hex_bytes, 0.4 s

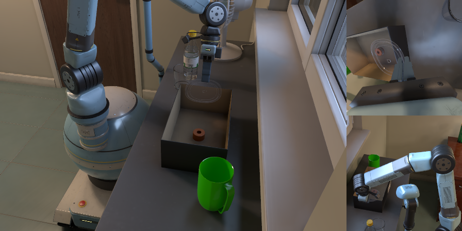R 124 562 938, -7 94 -34, 18 34 92, 5. Camera 693, 1 62 79, 100 -1 0

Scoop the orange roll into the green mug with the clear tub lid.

7F276C759721801801FF5
